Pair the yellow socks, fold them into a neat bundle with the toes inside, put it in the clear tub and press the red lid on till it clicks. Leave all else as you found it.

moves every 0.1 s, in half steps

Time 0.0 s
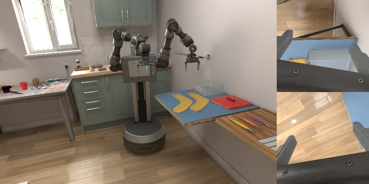C519 R511579581500600500600500500110e459493628 L630593654500600500600500500110e578482644

R500500500500500500494
R484506495500522500500
R460516486500554500486
R439524477500580500500
R431528474500590500493
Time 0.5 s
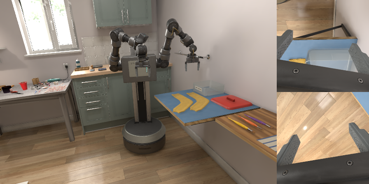C519 R502582578500600500592500460089e454494624 L630593654500600500600500500110e578483644

R428528473500594500500
R431528474500592500493
R432528476500594500500
R432528476500592500493
R429528475500594500500
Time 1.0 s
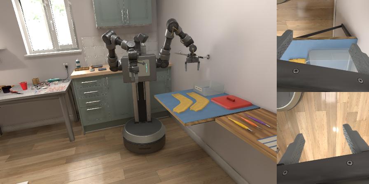C519 R484590571501600500533500406075e438498615 L630593654500600500600500500110e578483644

R429528475500594500492
R431528474501594502500
R431528474501594502493
R431528474500594500500
R431528474498594501493
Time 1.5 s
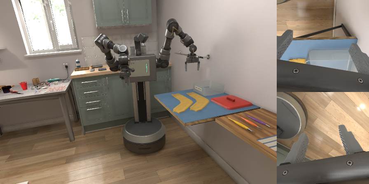C519 R467597565501600500451500413053e422505607 L630593654500600500600500500110e578483644

R429528475498594501500
R431526474501592502493
R431526474500594500500
R431528474500594500493e444546481
R431528474500594500500
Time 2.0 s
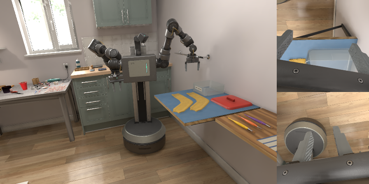C519 R449604558501600500403501477039e408515603 L630593654500600500600500500110e578483644

R431528474500594500493
R433528473500592500500
R435526477501588502500
R452518483501564502500
R477510492500532500500
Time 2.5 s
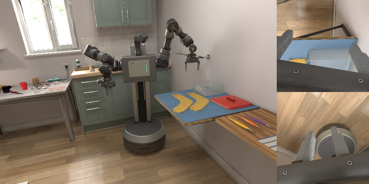C519 R434610553500600500410500543032e397524600 L630593654500600500600500500110e578483644

hold
hold
hold
hold
hold
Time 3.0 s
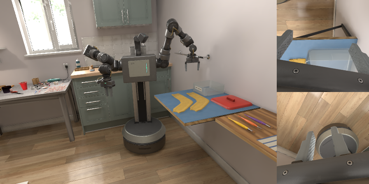C519 R434611552501600500411500546032e396525600 L630593654500600500600500500110e578483644

B503500498
B510500493
B520500485
B531499478
R497504495 L498500492 B540499471
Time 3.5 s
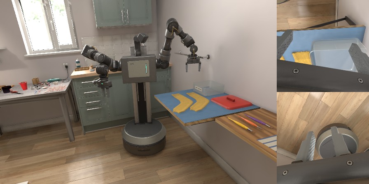C519 R428610548500600500413500550032e393525597 L628593642500600500600500497110e576483633

B549499466
B556498461
B561498456
R496502498 L498500497 B565497454
B569497452
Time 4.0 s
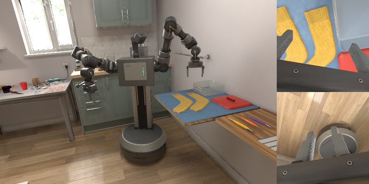C519 R405610529500600500421500562032e377525583 L617593593500600500598500482110e564483592

R497502500 B570497451
B571497451
B569497451
B564497455
B559497458
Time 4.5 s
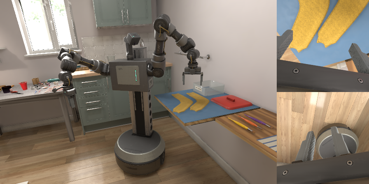C519 R371611511501600500435500576032e356525570 L591593532500600500593500463110e542483545

B553498463
B546498469
B537499476
R503498502 B528499481
R503496502 B517499488
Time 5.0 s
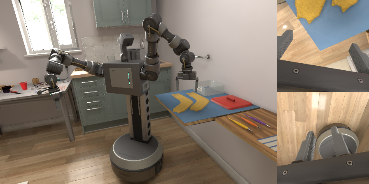C519 R352611503501600500443500582032e342525563 L573593503500600500589500454110e524483519

L504498505 B507499494
R503496502
hold
hold
hold
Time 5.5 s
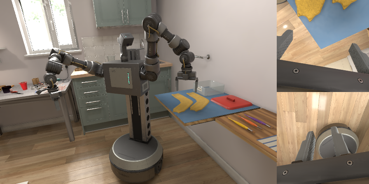C519 R352610503501600500443500582032e341525563 L573593502500600500589500454110e522483517

B500500500
L508500496499500497500
L529500485497502491500
L556498470495506482500
L585496451493510471500
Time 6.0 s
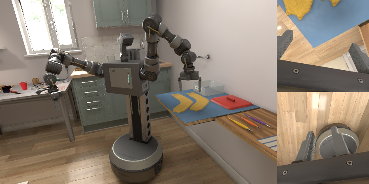C519 R352610503501600500443501582032e341525563 L581593498509600497587491452110e523484514

L613490433492514461500
L639482417490520450500e506544425
L657470400488524442500e508556415
L668456383489532433500e515566409
L671440368491540427500e520576408
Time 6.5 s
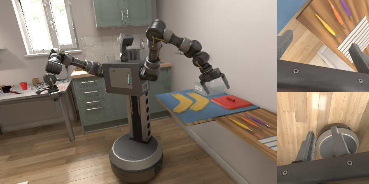C519 R352610503501600500443501582032e341525563 L614587477547587485566455440110e526495496

L666428353491546422500e526590407
L652418339492554418500e532602408
L626414324496562416500e536612416
L591416318500568416500e540618425
L555428316504572418500e545622436
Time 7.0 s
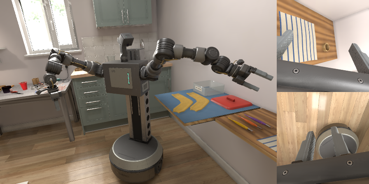C519 R352610503501600500443500582032e341525563 L650565431576536445480433428110e535521474

L516446319504578421500e551624448
L483472330507580428500e554622461
L455498350509580436500e557616475
L434520375509580443500e557606490
L421542402510578452500e560594499
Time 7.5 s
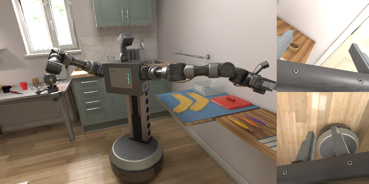C519 R352610503501600500443500582032e341525563 L642563393534508406411470465110e549550465

L419556430510572459500e555586508
L420562454509566468500
L426564475509560475500
L436558491509550482500
L450550500509540487500
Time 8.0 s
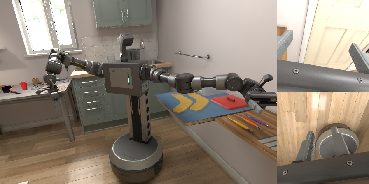C519 R352610503501600500443500582032e341525563 L624579384486514402401494513110e561568468

L463538505506530492500
L477524506503520495500
hold
hold
hold
hold
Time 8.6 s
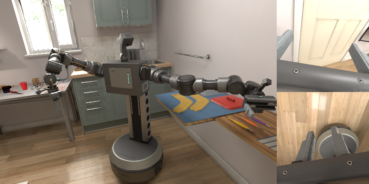C519 R352610503501600500443500582032e341525563 L620583385475517405403496525110e565572469

L500500500
L498500499
L497494498502502494500
L496486495501502484500
L494478491500504474500
L488470485500506464500
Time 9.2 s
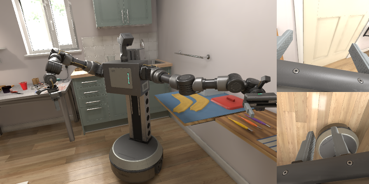C519 R352610503501600500443500582032e341525563 L619580383476521405404509527110e564571469

L484462480499508454500
L476452475500510445500
L467442471499514437500e480496494
L454436467498518427500
L440432463497520421500
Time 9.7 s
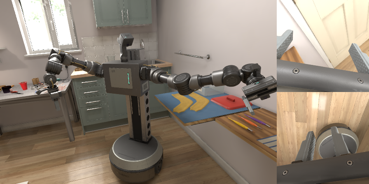C519 R352610503500600500443500582032e341525563 L611566376479533408427557537110e560569467

L425428458497524417500
L407426455496528411500e470494487
L388432455497532407500e468500486
L371442456496538401500e463498487
L354452456496542401500e459494490
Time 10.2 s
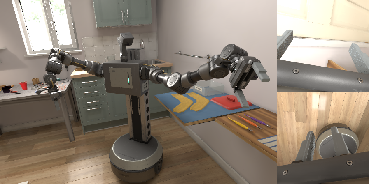C519 R352610503500600500443500582032e341525563 L583549364487546412504589546110e552567464

L342466460498546401500e463492487
L332484468500550402500e459492490
L329500476502552403500e456496487
L331520484502554406500e456498490
L336538495506554408500e459500492
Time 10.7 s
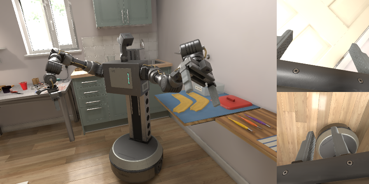C519 R352610503501600500443500582032e341525563 L545548358493554416579554529110e541565461

L349554503507552413500e462498492
L364564511509550417500e463500495
L381572517512548424500e463502497
L399576522513546429500e466502497
L417574524514542435500e467500495
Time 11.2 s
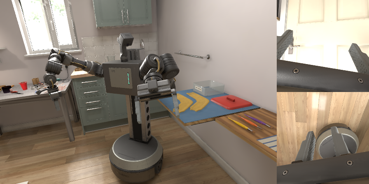C519 R352610503501600500443500582032e341525563 L510566361502564423597479485110e531566460

L437570526514536442500e472500496
L452564526514530449500e474500500
L464554522511526457500e481498500
L473544518510522466500e484500499
L483532515508516477500e488502499
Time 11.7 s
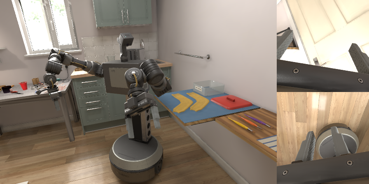C519 R352610503501600500443500582032e341525563 L499580367511569428575447460110e526567460

L490522512505510484500e492498497
L496510507503504492500e496498499
hold
L500500500
hold
hold
